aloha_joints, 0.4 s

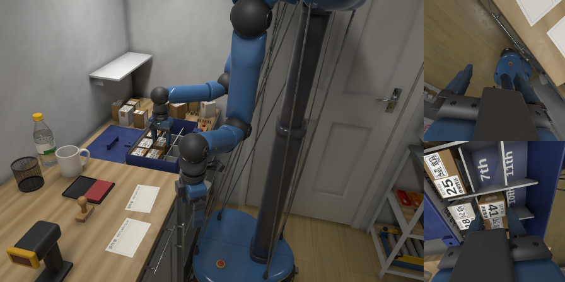R joints -40 14 81 0 -95 131, 418 69 919, 0 -1 -100, -100 1 0, 52. L joints 75 -6 119 0 -113 -40, 160 510 1000, 0 0 -100, 56 -83 0, 94. Torso joints 833. Base. Camera 11 1117 1639, 14 -83 -53, -98 -21 6
[1.304, -0.105, 2.080, -0.002, -1.977, -0.706, 1.00, -0.703, 0.243, 1.410, -0.004, -1.657, 2.282, 0.55, 0.833, 0.000, 0.000, 0.000]

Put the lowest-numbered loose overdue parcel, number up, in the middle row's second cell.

[1.304, -0.105, 2.079, -0.002, -1.977, -0.706, 1.00, -0.702, 0.254, 1.594, -0.004, -1.853, 2.250, 0.52, 0.833, 0.000, 0.000, 0.000]
